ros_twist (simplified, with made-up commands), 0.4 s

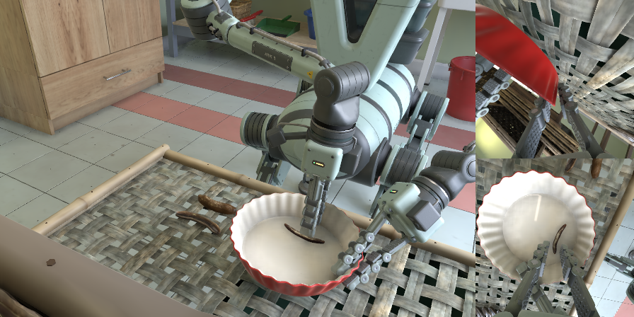R 533 91 455, 0 -6 -100, -100 -6 1, 24. L 583 174 424, 76 -41 -51, -8 72 -69, 15. Camera 1060 247 896, -74 -43 -52, -51 86 2

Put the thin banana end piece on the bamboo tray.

right_twist: {linear: {x: -0.002, y: 0.000, z: -0.038}, angular: {x: 0.00, y: 0.00, z: 0.03}}
right_gripper: {position: 0.019}
left_twist: {linear: {x: 0.000, y: 0.000, z: 0.000}, angular: {x: 0.00, y: 0.00, z: 0.00}}
left_gripper: {position: 0.000}
